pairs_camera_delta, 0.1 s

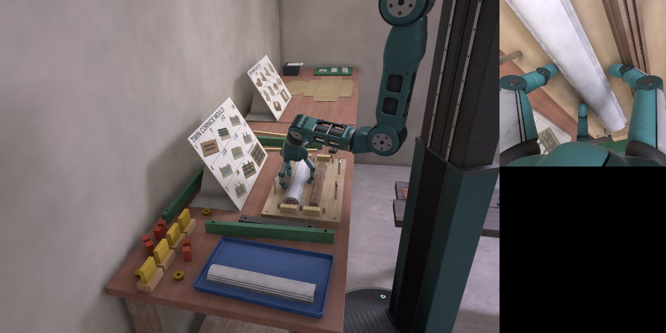R 163 46 1299, 7 88 47, 25 45 -86, 90, tips 0 -53 152, 46 27 152, -47 27 153. Base. Camera 701, -8 -88 -47

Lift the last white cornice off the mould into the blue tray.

position x=+0 y=+0 z=+0 grip=-8 thumb thumb_x=+0 thumb_y=+11 thumb_z=+0 index index_x=-1 index_y=-1 index_z=+0 middle middle_x=+8 middle_y=-5 middle_z=+0 | base forward=+0 left=+0 turn_left=+0.0
